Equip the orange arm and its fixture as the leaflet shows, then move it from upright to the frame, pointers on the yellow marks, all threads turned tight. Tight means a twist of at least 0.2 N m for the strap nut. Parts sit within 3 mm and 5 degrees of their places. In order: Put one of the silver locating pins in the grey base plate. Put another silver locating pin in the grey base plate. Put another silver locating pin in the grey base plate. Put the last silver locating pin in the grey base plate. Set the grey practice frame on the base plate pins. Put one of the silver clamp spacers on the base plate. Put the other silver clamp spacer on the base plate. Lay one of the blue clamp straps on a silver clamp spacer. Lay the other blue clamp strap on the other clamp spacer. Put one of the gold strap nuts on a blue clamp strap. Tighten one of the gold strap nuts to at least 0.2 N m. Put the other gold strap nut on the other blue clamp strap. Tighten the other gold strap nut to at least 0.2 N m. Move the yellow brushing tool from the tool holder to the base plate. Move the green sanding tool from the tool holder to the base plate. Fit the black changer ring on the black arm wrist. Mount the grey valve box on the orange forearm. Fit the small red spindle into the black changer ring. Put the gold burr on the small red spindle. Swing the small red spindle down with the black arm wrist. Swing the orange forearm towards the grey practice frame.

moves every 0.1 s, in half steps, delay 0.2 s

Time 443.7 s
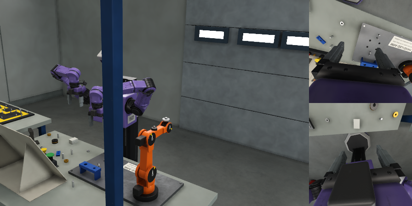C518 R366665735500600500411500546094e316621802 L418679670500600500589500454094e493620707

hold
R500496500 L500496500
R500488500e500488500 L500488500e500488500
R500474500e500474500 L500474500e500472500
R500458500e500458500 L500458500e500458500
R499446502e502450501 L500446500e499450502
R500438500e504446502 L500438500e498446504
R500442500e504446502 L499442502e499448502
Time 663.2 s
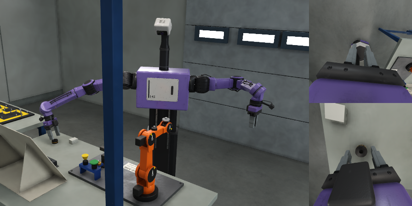C518 R331721719525597492469500405062e392633740 L651662652499600500436500423026e644616735

R498516499
R500532500
R500542500
R500536500
R498524499
hold
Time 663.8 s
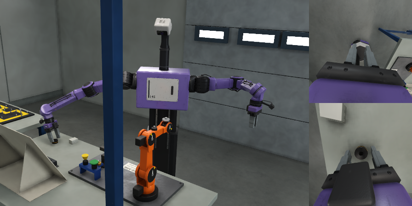C518 R331727719525596492469500405062e392637735 L651662652499600500436500423026e644616735

hold
hold
R500500500502500501460
R500500500502500501460
R500500500500500500460
R500500500500500500490
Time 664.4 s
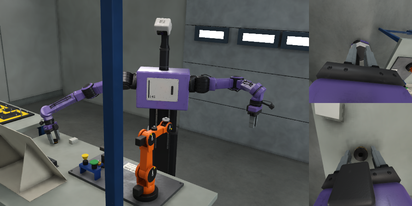C518 R331729719525597492469500405043e392638734 L651662652499600500436500423026e644616735

R500496500500500500490
R503474493500500500490
R508448480
R523426453e505446556
R538416429500498500500e508446553
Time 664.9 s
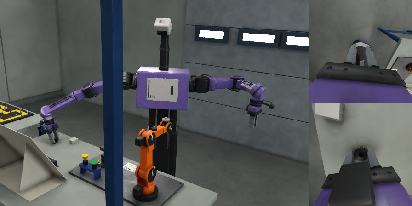C518 R331727718524597492469500405041e392634738 L651662652499600500436500423026e644616735

R549416412500494500500e507454542
R555420404499492497500e505460526
R559428403499492497500
R564430403499492497500
R567432404501492498500
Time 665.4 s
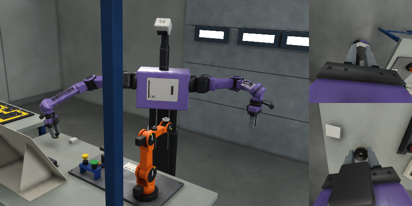C518 R339710703524597493472500404041e393625746 L651662652499600500436500423026e644616735

R571434406499492497500
R574434405499492497500
R575436407499492497500
R577436408500492500500
R579438412500492500500
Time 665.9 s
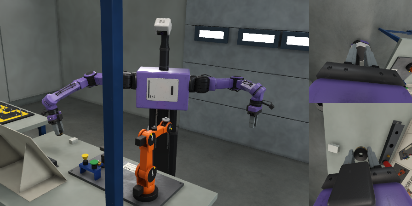C518 R354695682525597494478500403041e393619747 L651662652499600500436500423026e644616735

R583438413500492500500
R584438416499492497500
R588440417499492497500
R589440420501492498500
R592442423501492498500
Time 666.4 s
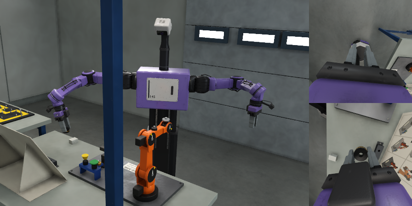C518 R374680660525597496484500401041e389615740 L651662652499600500436500423026e644616735

R593442426500492500500
R597442427498492499500
R598442430500492500500
R602442431501492498500
R603444434501492498500
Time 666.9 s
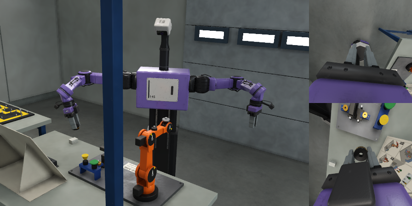C518 R393668645525597498490500401041e386614730 L651662652499600500436500423026e644616735

R604446437498492499500
R605446439498492499500
R608446443500492500500
R611446446500492500500
R612448449498492499500
